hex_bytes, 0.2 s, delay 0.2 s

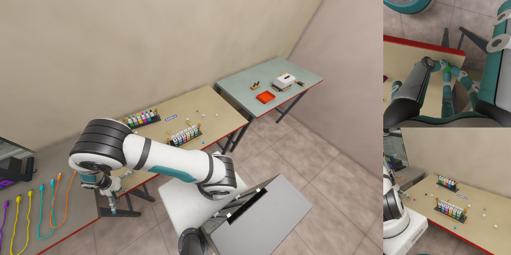R -430 841 141, 0 100 0, -98 0 19, 10, tips 0 -12 146, 109 -36 132, 8 11 146, -8 11 146, -108 -35 133. Base. Camera 861, 0 82 58, 100 0 0

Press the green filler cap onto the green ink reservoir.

7A97BE72C8007E47C7FFF8008008007CE80F82A7FD80D80280080080082480C812800800800
